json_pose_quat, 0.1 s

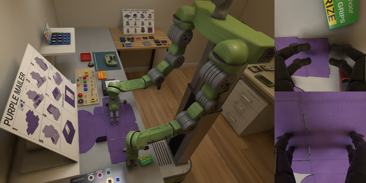R 483 -101 794, 1 0 -100, 0 100 0, 126, tips 18 -74 146, 18 74 146, -18 74 147, -18 -74 146. L 432 226 798, -1 -17 -99, 11 98 -17, 40, tips 18 28 131, 18 -27 130, -18 -27 130, -18 28 131. Base. Camera 607 677 1767, -25 -69 -68, -96 24 11
{"right": {"position": [0.483, -0.101, 0.794], "rotation": [0.004, 0.000, 1.000, 0.000], "gripper": 0.126, "thumb": [0.018, -0.074, 0.146], "index": [0.018, 0.074, 0.146], "middle": [-0.018, 0.074, 0.147], "ring": [-0.018, -0.074, 0.146]}, "left": {"position": [0.432, 0.226, 0.798], "rotation": [0.001, -0.056, -0.995, 0.083], "gripper": 0.040, "thumb": [0.018, 0.028, 0.131], "index": [0.018, -0.027, 0.130], "middle": [-0.018, -0.027, 0.130], "ring": [-0.018, 0.028, 0.131]}, "base": [0.000, 0.000, 0.000]}

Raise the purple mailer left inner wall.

{"right": {"position": [0.481, -0.102, 0.783], "rotation": [0.000, 0.000, 1.000, -0.003], "gripper": 0.118, "thumb": [0.018, -0.067, 0.150], "index": [0.018, 0.067, 0.149], "middle": [-0.018, 0.070, 0.148], "ring": [-0.018, -0.070, 0.148]}, "left": {"position": [0.431, 0.227, 0.792], "rotation": [0.004, -0.063, -0.995, 0.080], "index": [0.018, -0.028, 0.130], "middle": [-0.018, -0.028, 0.130]}}
